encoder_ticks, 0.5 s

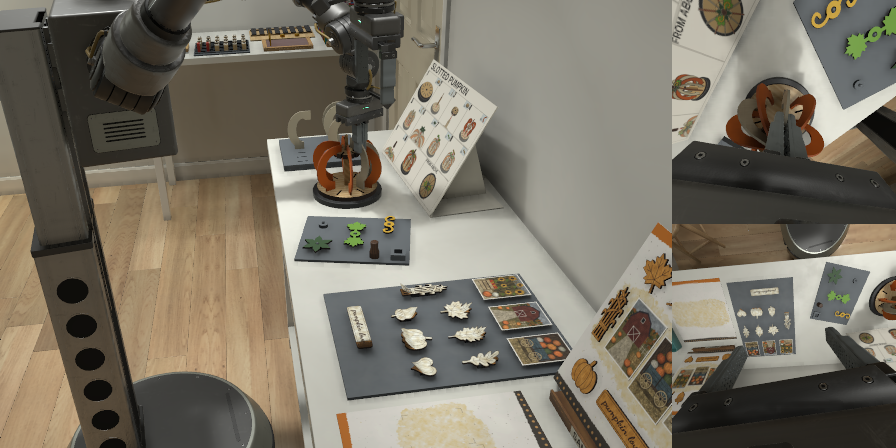R joints 150 40 -134 109 -78 40 146, 453 -358 442, 0 0 -100, 0 100 0, 110. L joints 103 2 -128 80 -55 19 -80, 576 81 146, 0 0 -100, -94 -35 0, 3. Torso joints 790. Base. Camera 81 -1386 783, 25 84 -48, 96 -29 -2
3757,2506,528,3294,1163,2505,3712,110,3222,2074,594,2957,1423,2264,1133,3,790,0,0,2048

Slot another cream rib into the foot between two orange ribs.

3756,2506,528,3294,1164,2504,3712,110,3191,2078,619,2939,1398,2240,1116,0,790,0,0,2048
